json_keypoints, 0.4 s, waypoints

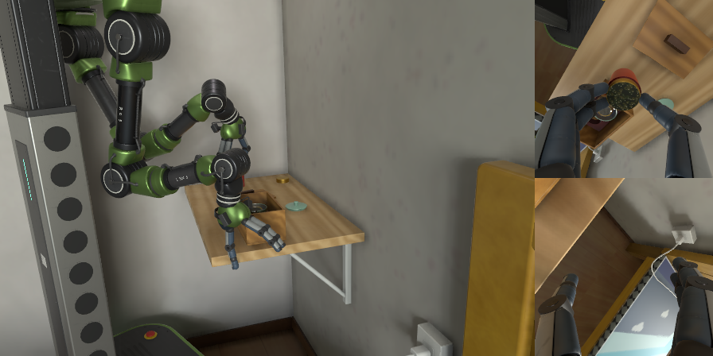R 202 -484 21, 21 -46 -86, 36 -79 50, 126, tips 0 -75 146, 12 74 147, -12 74 147. L 373 -185 169, 0 1 -100, 98 18 0, 40, tips 0 29 145, 12 -29 146, -12 -27 146. Base. Camera -424 -1310 515, 61 74 -27, 76 -64 -5
{"right": {"points": [176.6, -429.7, 124.8, 176.0, -427.0, -15.6, 228.7, -541.7, 58.0], "thumb": [0.0, -74.9, 145.6], "index": [11.5, 73.7, 146.7], "middle": [-11.5, 73.7, 146.7]}, "left": {"points": [372.7, -185.5, 289.0, 402.4, -179.1, 169.1, 343.6, -189.9, 168.9], "thumb": [0.0, 29.1, 145.0], "index": [11.5, -28.7, 146.3], "middle": [-11.5, -27.0, 146.2]}, "base": [0.0, 0.0, 0.000]}

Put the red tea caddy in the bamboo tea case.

{"right": {"points": [176.5, -429.5, 124.8, 176.0, -427.0, -15.6, 228.7, -541.6, 58.1], "index": [11.5, 73.6, 146.8], "middle": [-11.5, 73.6, 146.8]}, "left": {"points": [325.1, -349.0, 307.4, 347.4, -344.7, 187.5, 303.2, -352.9, 187.4], "thumb": [0.0, 21.6, 143.1], "index": [11.5, -21.5, 144.7], "middle": [-11.5, -20.2, 144.6]}, "base": [0.1, 0.1, 0.000]}
